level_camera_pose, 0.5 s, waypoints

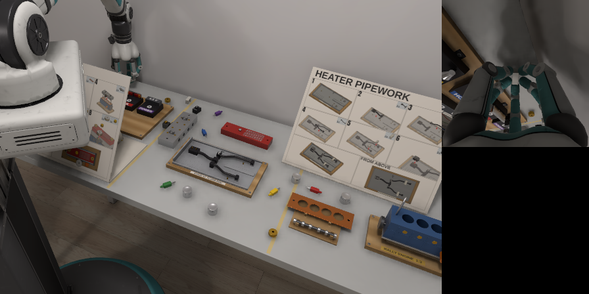R -323 692 1242, 0 100 0, 98 0 -22, 20, tips 0 -20 147, 20 -5 147, 9 12 144, -12 16 147, -14 -5 145. Base. Camera 733, 4 64 77, 100 -6 0
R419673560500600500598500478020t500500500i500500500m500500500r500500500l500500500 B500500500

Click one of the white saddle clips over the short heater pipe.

R419667559500600500598500479005t500503499i495500498m499499499r504495497l501500499
